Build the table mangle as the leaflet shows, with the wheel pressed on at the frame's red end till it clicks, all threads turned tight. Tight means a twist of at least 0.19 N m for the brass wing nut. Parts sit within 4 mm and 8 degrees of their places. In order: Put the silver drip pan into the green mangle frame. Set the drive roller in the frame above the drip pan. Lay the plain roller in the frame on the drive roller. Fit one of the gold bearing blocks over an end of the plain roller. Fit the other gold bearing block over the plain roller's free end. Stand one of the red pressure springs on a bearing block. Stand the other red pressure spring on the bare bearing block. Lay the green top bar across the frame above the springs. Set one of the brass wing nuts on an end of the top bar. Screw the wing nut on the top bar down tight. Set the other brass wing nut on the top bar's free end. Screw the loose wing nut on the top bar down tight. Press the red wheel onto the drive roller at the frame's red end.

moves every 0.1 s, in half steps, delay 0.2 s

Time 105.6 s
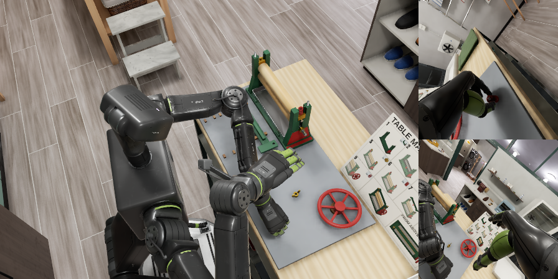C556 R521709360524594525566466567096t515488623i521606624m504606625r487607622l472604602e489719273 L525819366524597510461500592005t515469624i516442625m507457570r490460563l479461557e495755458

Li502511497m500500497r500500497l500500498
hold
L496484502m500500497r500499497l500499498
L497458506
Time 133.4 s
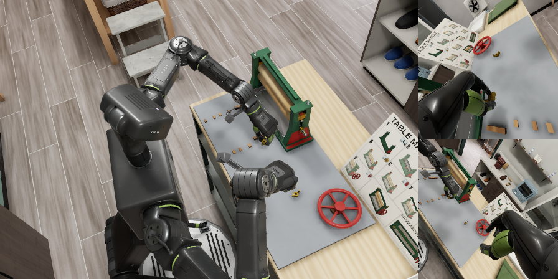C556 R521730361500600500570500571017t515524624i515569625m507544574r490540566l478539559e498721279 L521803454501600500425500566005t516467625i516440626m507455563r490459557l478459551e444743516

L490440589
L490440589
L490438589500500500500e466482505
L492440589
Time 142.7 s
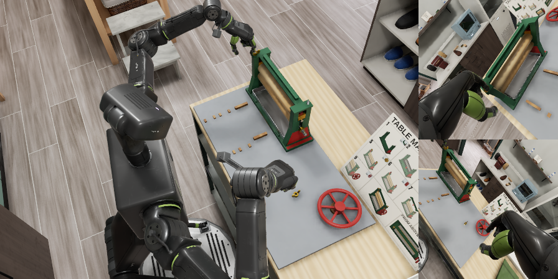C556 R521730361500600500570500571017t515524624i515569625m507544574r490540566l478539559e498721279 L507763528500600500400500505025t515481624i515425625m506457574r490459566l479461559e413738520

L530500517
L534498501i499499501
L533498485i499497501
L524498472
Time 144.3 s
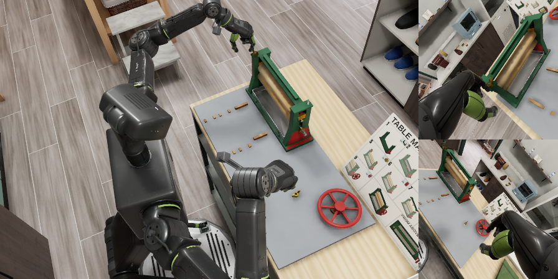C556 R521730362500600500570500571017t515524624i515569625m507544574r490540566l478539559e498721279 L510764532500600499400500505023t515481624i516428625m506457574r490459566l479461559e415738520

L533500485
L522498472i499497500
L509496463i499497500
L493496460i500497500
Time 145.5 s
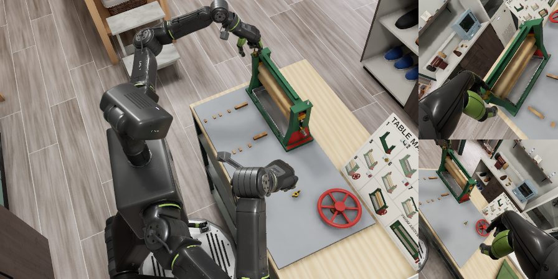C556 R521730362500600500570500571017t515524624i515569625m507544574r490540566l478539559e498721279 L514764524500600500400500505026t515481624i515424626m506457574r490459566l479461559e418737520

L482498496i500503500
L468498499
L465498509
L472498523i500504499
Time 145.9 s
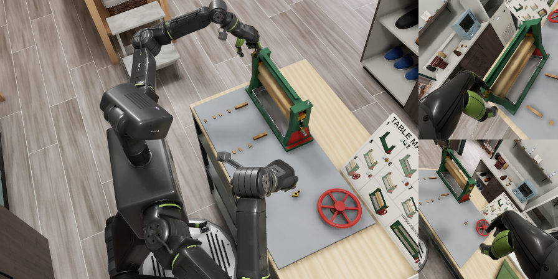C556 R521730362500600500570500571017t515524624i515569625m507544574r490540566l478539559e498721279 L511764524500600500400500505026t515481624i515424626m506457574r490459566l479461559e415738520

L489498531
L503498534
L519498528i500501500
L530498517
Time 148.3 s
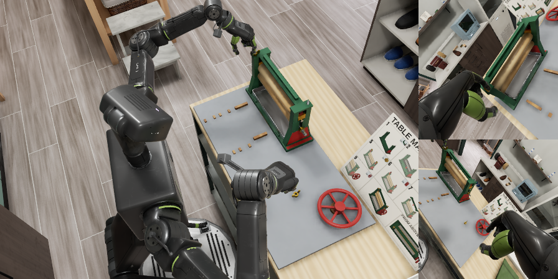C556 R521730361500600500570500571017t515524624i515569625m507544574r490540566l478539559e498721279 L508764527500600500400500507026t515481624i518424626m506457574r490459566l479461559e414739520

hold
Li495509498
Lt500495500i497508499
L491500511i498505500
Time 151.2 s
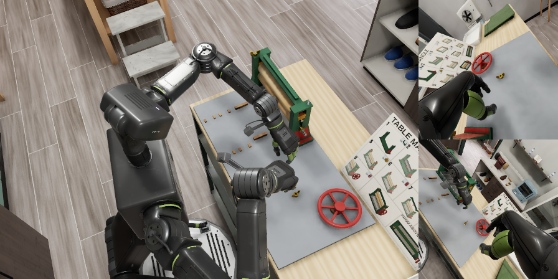C556 R521730361500600500570500571017t515524624i515569625m507544574r490540566l478539559e498721279 L540804417499600500436500576017t515476624i515431625m506457574r490460566l478461560e477742494

L528532425500510498500
L519524442500508498500
L509512469
hold
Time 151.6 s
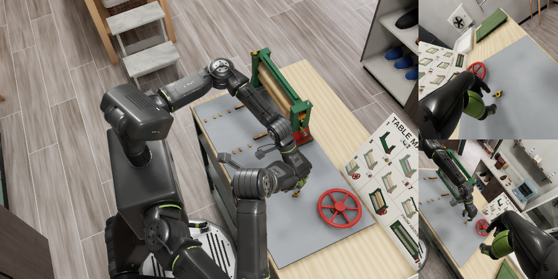C556 R521730361500600500570500571017t515524624i515569625m507544574r490540566l478539559e498721279 L546810402500600500442499581017t515476624i515431625m506457574r490460566l478461560e488748479

hold
hold
hold
hold
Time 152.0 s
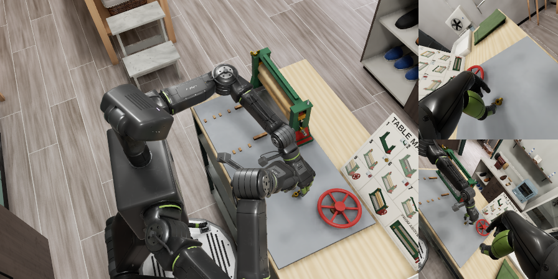C556 R521730361500600500570500571017t515524624i515569625m507544574r490540566l478539559e498721279 L546812399500600500443500582017t515476624i515431625m506457574r490460566l478461560e488748479

hold
hold
L496498504
L497498506
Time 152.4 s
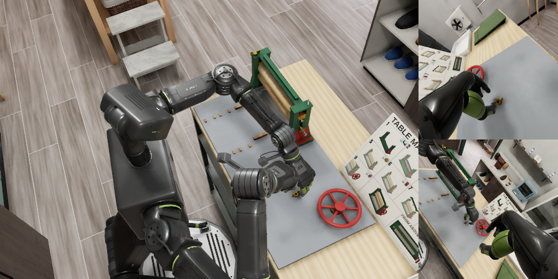C556 R521730361500600500570500571017t515524624i515569625m507544574r490540566l478539559e498721279 L546812399500600500443500582017t515476624i515431625m506457574r490460566l478461560e488748479

hold
hold
hold
L498522502
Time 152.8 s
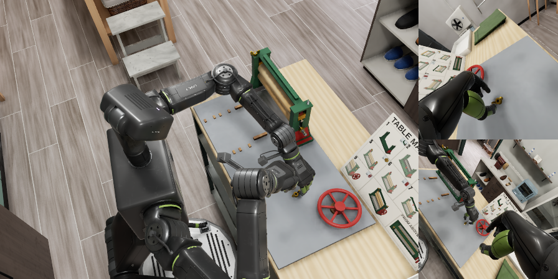C556 R521730361500600500570500571017t515524624i515569625m507544574r490540566l478539559e498721279 L546812400500600500443500582017t515476624i515431625m506457574r490460566l478461560e488748479

L498546504
L496550502
L498538500
L498522502500500500500
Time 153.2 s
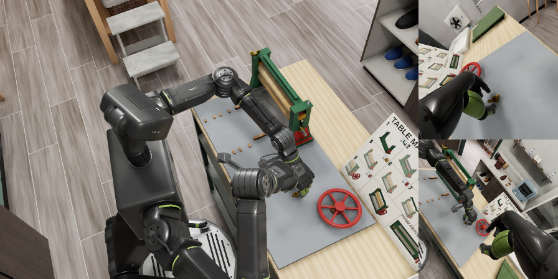C556 R521730361500600500570500571017t515524624i515569625m507544574r490540566l478539559e498721279 L546820400500600500443500582017t515476624i515431625m506457574r490460566l478461560e488753478

hold
hold
Lt500495500i499504500
hold
Lt500495500i500504500
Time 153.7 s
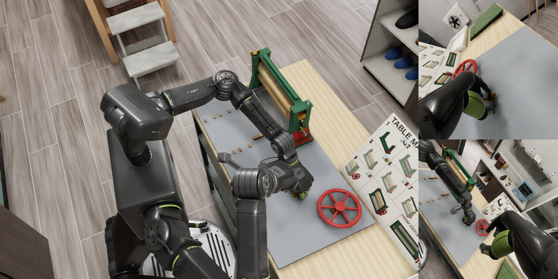C556 R521730361500600500570500571017t515524624i515569625m507544574r490540566l478539559e498721279 L546823400500600500443500582017t515476624i515431625m506457574r490460566l478461560e488755478

Lt500496500i500505500
Lt500496500i501505500
Lt500496500i501505500
Lt500496500i501505500
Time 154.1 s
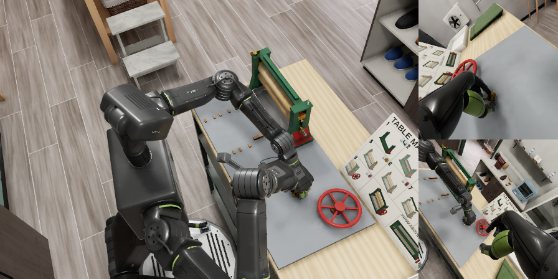C556 R521730361500600500570500571017t515524624i515569625m507544574r490540566l478539559e498721279 L546823400500600500443500582008t515470624i515436625m506457574r490460566l478461560e488755478

Lt500498499i500503499
Lt501494498i501507498m500500498r500500498l501500498
Lt501491497i501510497m500500497r500500497
Lt501490497i501509497m500500497r500500497l501500497
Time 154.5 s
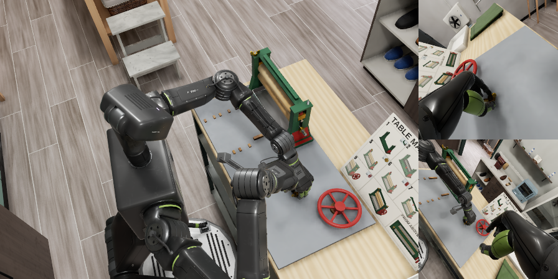C556 R521730361500600500570500571017t515524624i515569625m507544574r490540566l478539559e498721279 L546823400500600500443500582005t515468624i516439625m506456573r490460565l479461559e488755478

Lt501490497i501510497m500500497r500500497l501500497
Lm500500497r500500497
Lt500493498i501506498m500500497r500500497l500500498
Lt500496499i500504499m500500497r500500497l500500498
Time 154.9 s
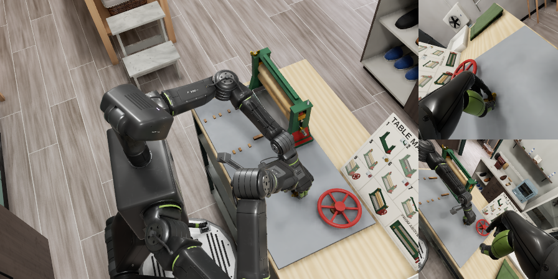C556 R521730361500600500570500571017t515524624i515569625m507544574r490540566l478539559e498721279 L546823400500600500443500582004t515467624i515439625m506456569r490460562l479461556e488755478

L498492500r500499498l500499499
L498470502i501504499e502478502
L499442510500496500500r500499500l500499500
L505424534500486500500
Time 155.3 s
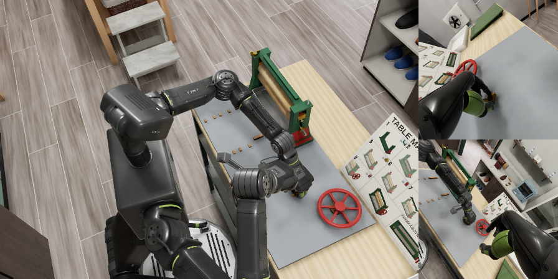C556 R521730361500600500570500571017t515524624i515569625m507544574r490540566l478539559e498721279 L547820400500600500443500582005t515468624i515438626m506456567r490459559l479460554e488753478

L511416557498478500500
L516416571498474500500i500505498m500500501
L517418575500474500500e473448536
L516420573500474500500
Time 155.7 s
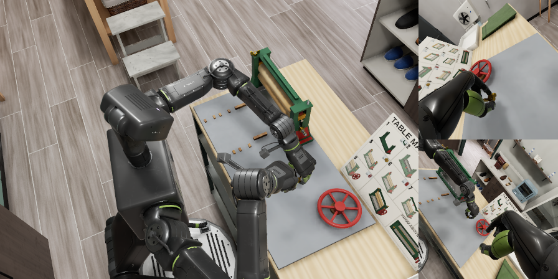C556 R521730361500600500570500571017t515524624i515569625m507544574r490540566l478539559e498721279 L549803411500600500431500573005t515468624i516439625m506456567r490459559l479460554e484743486

L516418571500472500500t501495499i501505499
L516416571500472500500i501504499
L516418573500474500500
L517418575500472500500i500505499
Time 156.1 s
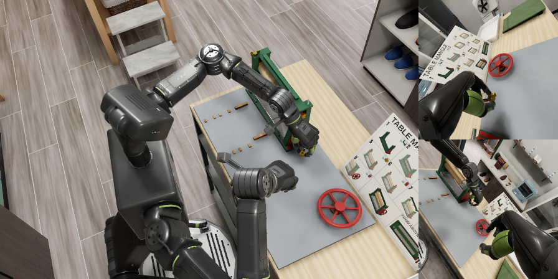C556 R521730361500600500570500571017t515524624i515569625m507544574r490540566l478539559e498721279 L554783429500600500416501555005t515468624i516438625m506456568r490459559l479460554e478733493

L517420575500472498500e477460514
L515428579500472500500
L514432587500472500500
L510440591500472500500
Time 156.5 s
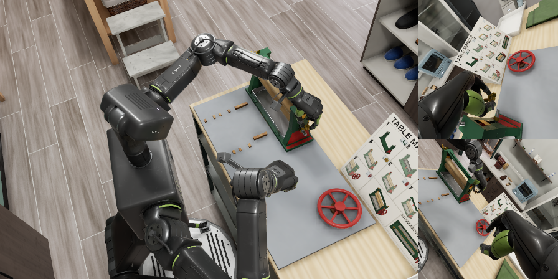C556 R521730361500600500570500571017t515524624i515569625m507544574r490540566l478539559e498721279 L558768444501600499407501538005t515468624i515438626m506456568r490459559l479460554e472725496

L508450590500474498500
L503482558500482498500
L500512524
L498516504502498500500t500495499i501506498m500500499e500500500
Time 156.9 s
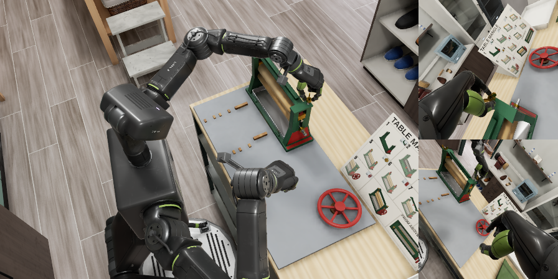C556 R521730361500600500570500571017t515524624i515569625m507544574r490540566l478539559e498721279 L561760462502600499402502520005t516468624i515438626m506456568r490459559l479460554e468723499

hold
L498498498
Lt500495499i501504499
hold
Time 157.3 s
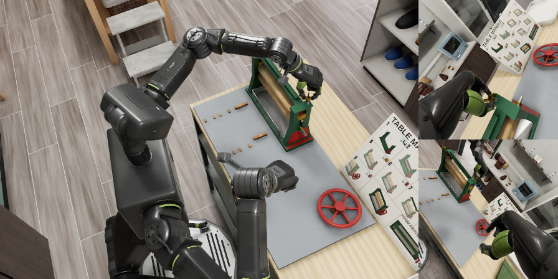C556 R521730361500600500570500571017t515524624i515569625m507544574r490540566l478539559e498721279 L561762462501600500402501519005t515468624i516439625m506456567r490459559l479460554e467723500

Lm500500501
Li500504499
hold
hold
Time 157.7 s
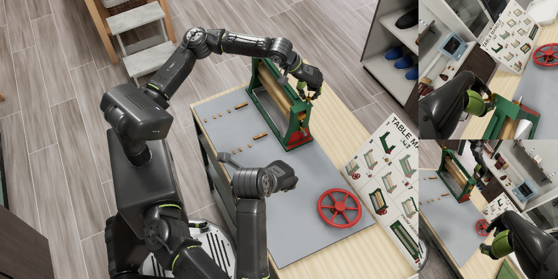C556 R521730361500600500570500571017t515524624i515569625m507544574r490540566l478539559e498721279 L561762462502600500402502519005t515468624i516439625m506456567r490459559l479460554e468723500

hold
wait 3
L498506498500500502500
L498514498500500504500
L498518500500500504500
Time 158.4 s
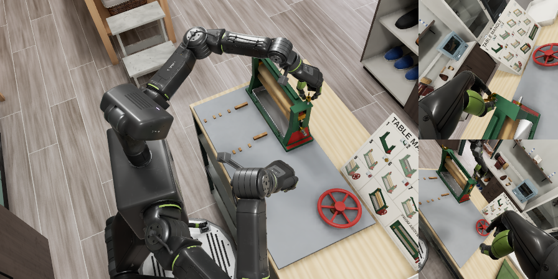C556 R521730361500600500570500571017t515524624i515569625m507544574r490540566l478539559e498721279 L561762462501600500402501519005t515468624i515439625m506456568r490459559l479460554e468723499

L498516502
L498508500
hold
hold
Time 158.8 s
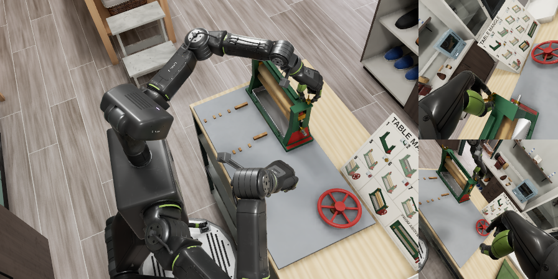C556 R521730361500600500570500571017t515524624i515569625m507544574r490540566l478539559e498721279 L561766462499600500402499519005t515468624i515438625m506456568r490459559l479460554e469724499

L498500500t500498499i500503499
Lt500501500i500501500
Lt500502500i500498500
Lt500504500i500496500
Lt501511500i500489500m500500502r500500502l500500501
Lt500511500i499489500m500501503r500500503l500500502
Lt500508500i500492500m500500505r500500503
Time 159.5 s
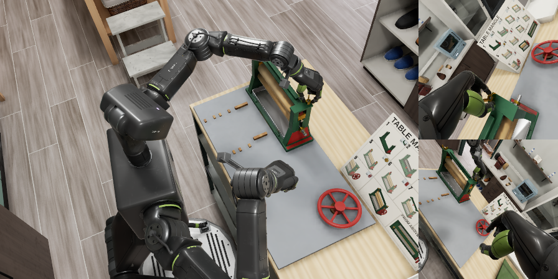C556 R521730361500600500570500571017t515524624i515569625m507544574r490540566l478539559e498721279 L561766462499600500402499519010t515471624i515435625m506456568r490459560l479460554e469724499

Li500497500m500501503r500500503l500500502
Lm500500503
Lr500500502l500500502
L492494495500498500500r500500502
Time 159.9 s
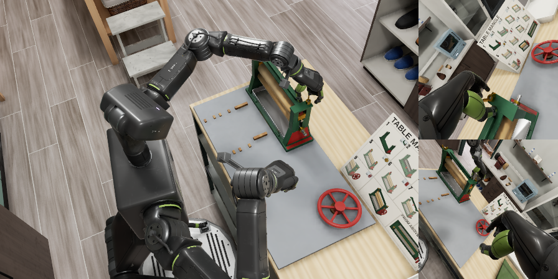C556 R521730361500600500570500571017t515524624i515569625m507544574r490540566l478539559e498721279 L561766462499600500402499519024t515481624i515425626m506457573r490459564l478460557e469724499

L483486487500492500500
L472484482500490500500r500501501l500501501
L464490481500488500500
L461496487500488500500l501501501
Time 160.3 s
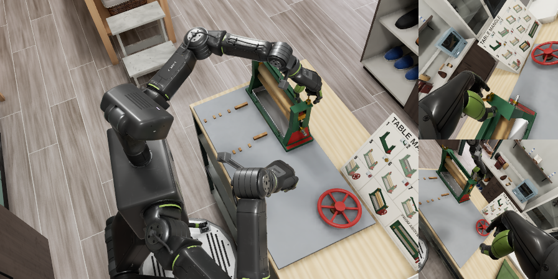C556 R521730361500600500570500571017t515524624i515569625m507544574r490540566l478539559e498721279 L558764459499600500401499515025t515481624i515425626m506457574r490459566l478460558e467723500

L462498501500488500500
L467500517500488500500e475492516
L478500528500490500500i500503500
L493498533500490500500i500503499
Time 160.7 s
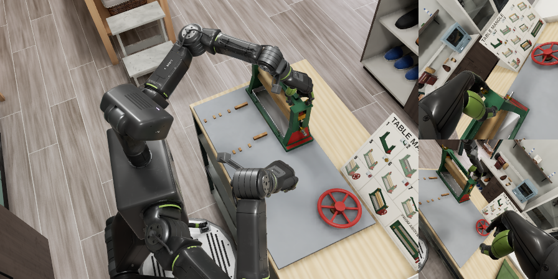C556 R521730361500600500570500571017t515524624i515569625m507544574r490540566l478539559e498721279 L550764460500600500400500505026t515481624i515424626m506457574r490460566l479461559e462721503

L509500533500488500500
L522500526500488500500
L533500509500488500500i499499500
L536498493500488500500i499498501
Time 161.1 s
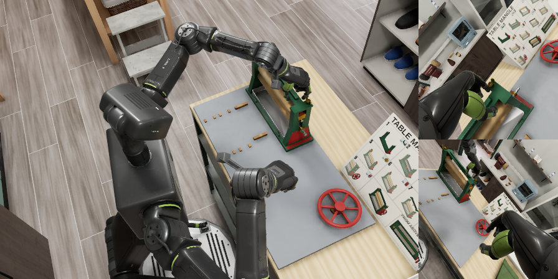C556 R521730361500600500570500571017t515524624i515569625m507544574r490540566l478539559e498721279 L552764466500600500400500497023t515481624i516428625m506457574r490460566l479461559e461721504

L528498475500490500500i499497501
L515498465500490500500
L501498460500488498500i500498500
L485496463500488498500e507484485
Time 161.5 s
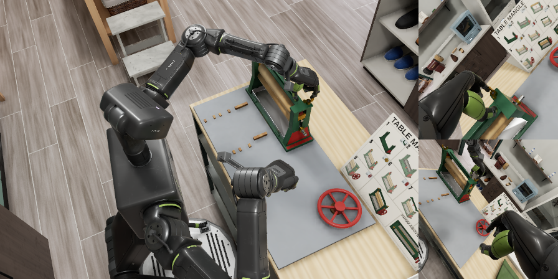C556 R521730361500600500570500571017t515524624i515569625m507544574r490540566l478539559e498721279 L559764462499600500401499488024t515481624i514426625m506457574r490460566l479461559e468720498

L471496472500490500500e497482494
L463498487500490500500
L462498503500488500500
L470500519500492500500i500503500
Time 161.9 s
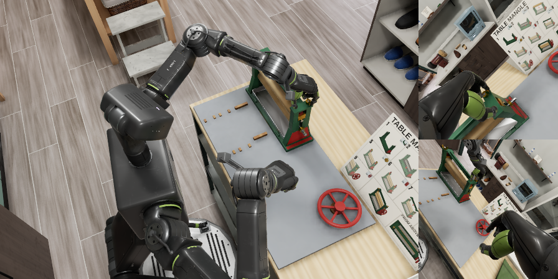C556 R521730361500600500570500571017t515524624i515569625m507544574r490540566l478539559e498721279 L554764456500600500402500480026t515481624i514423626m506457574r490460566l479461559e467717497

L479500532i500504500
L493500539
L511498537i500502500
L524498526
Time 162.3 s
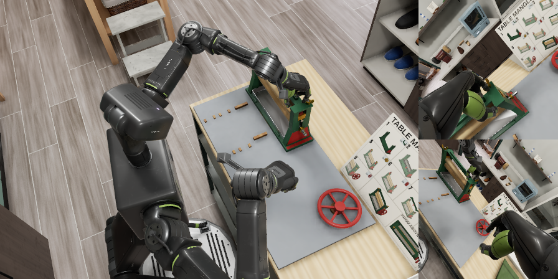C556 R521730361500600500570500571017t515524624i515569625m507544574r490540566l478539559e498721279 L550764461500600500403500476024t515481624i515427626m506457574r490460566l479461559e463718501

L533500509
L534500493i500498500
L528498477i500497500
L513498469i500497500e522490476
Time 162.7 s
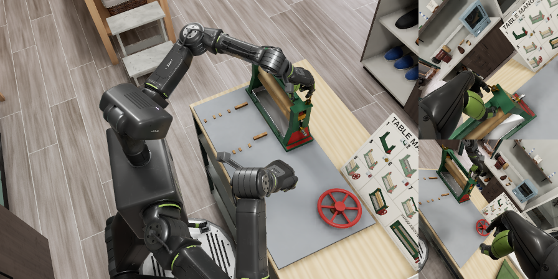C556 R521730362500600500570500571017t515524624i515569625m507544574r490540566l478539559e498721279 L557764464500600500403499476023t515481624i515428625m506457574r490460566l479461559e467719499

L497498464i500497500
L483496465
L470496475
L463498491
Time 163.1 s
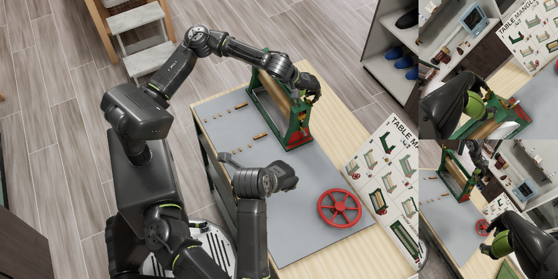C556 R521730361500600500570500571017t515524624i515569625m507544574r490540566l478539559e498721279 L557764457500600500403500476026t515481624i515424625m506457574r490460566l479461559e470717496

L463500509i500502500
L468500523i500503499
L479498534i500504499
L497498538
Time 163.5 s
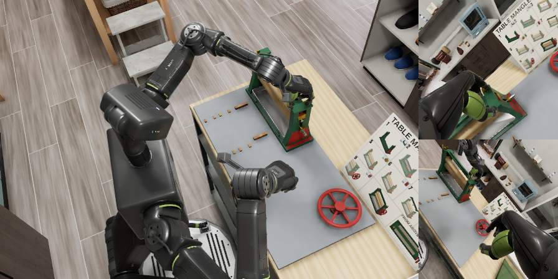C556 R521730361500600500570500571017t515524624i515569625m507544574r490540566l478539559e498721279 L550765457500600500403500476026t515481624i515424625m506457574r490460566l479461559e465717500

L513500535
L524500524
L533500509i499498501
L534500493
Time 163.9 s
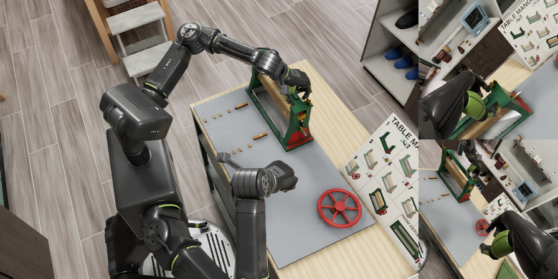C556 R521730361500600500570500571017t515524624i515569625m507544574r490540566l478539559e498721279 L553764464500600500403500476023t515481624i515428624m506457574r490460566l479461559e464719501

L526498476i499497501e528492473
L513496467i500498501
L497496462
L489498471
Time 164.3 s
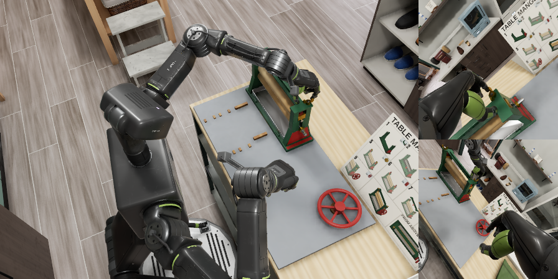C556 R521730361500600500570500571017t515524624i515569625m507544574r490540566l478539559e498721279 L559765460500600500403500476025t515481624i514425626m506457574r490460566l479461559e469718496

L491498487
L496498496i501502499
hold
Li501502499
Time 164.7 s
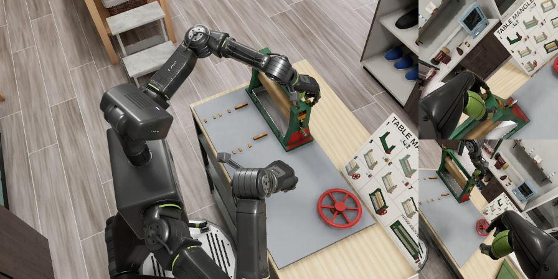C556 R521730361500600500570500571017t515524624i515569625m507544574r490540566l478539559e498721279 L558765456500600500403500476025t515481624i515424626m506457574r490460566l479461559e470717495

Li500502499
Li500502500
L488496497i500502500
L473496492
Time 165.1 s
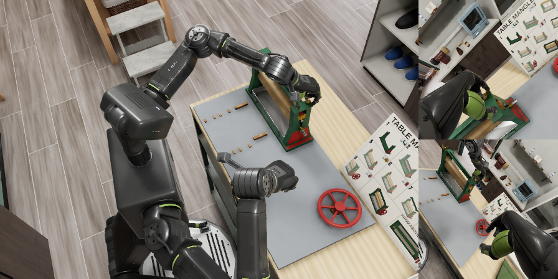C556 R521730361500600500570500571017t515524624i515569625m507544574r490540566l478539559e498721279 L558765456500600500403500476025t515481624i515425625m506457574r490460566l479461559e470717495

L464498497i500503500
L463498511
L470498525
L483498534
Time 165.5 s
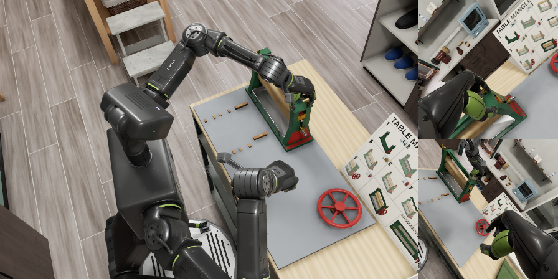C556 R521730361500600500570500571017t515524624i515569625m507544574r490540566l478539559e498721279 L551765457500600500403500476025t515481624i515426625m506457574r490460566l479461559e466717499

L499500536i500502500e489502509
L515500535
L526500524i500499500
L533500507
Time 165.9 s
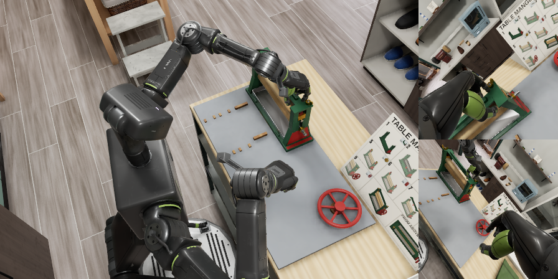C556 R521730361500600500570500571017t515524624i515569625m507544574r490540566l478539559e498721279 L551765463500600500403500476023t515481624i516429625m506457574r490460566l479461559e463718501

L531500491i499496500
L526498474
L511496465i499496500
L495498462i500497500
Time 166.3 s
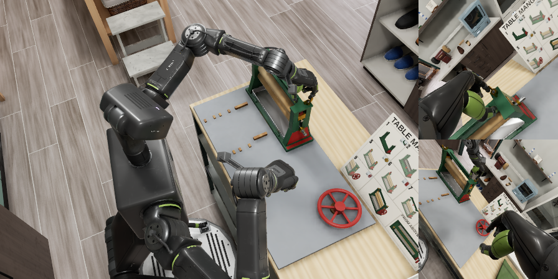C556 R521730362500600500570500571017t515524624i515569625m507544574r490540566l478539559e498721279 L558765462500600500403500476024t515481624i515427625m506457574r490460566l479461559e469719497

L479498468
L468496477e490488503
L463496493i501502500
L465498511i501503500
